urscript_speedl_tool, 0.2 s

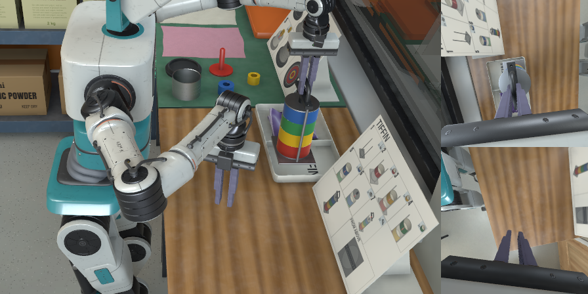R 76 1005 1117, 0 100 0, 97 0 -25, 18. L 300 943 1523, -1 100 0, -99 -1 -12, 11. Base. Camera 1222, 4 61 79, 100 -7 0

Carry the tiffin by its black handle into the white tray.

speedl(in_tool([0.000, 0.000, 0.000, 0.00, 0.00, 0.00]), a=5) # right
rq_move(219) # right
speedl(in_tool([-0.037, -0.066, 0.110, 0.00, 0.00, 0.00]), a=5) # left
rq_move(254) # left
set_base([0.000, 0.000, 0.00])
